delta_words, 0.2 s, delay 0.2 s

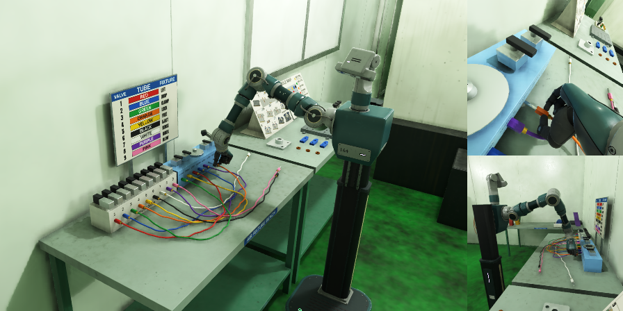R -47 937 1902, -26 96 -3, 47 15 87, 3, tips 18 33 107, 18 57 108, 7 45 63, -10 43 56, -22 42 51. Base. Camera 979, 2 42 91, 100 -4 0

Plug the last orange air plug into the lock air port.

R left 8 up 1 away 5 tipaway 0 close 3t502518489i504483488m500500500r500500501l501500501 B500500500
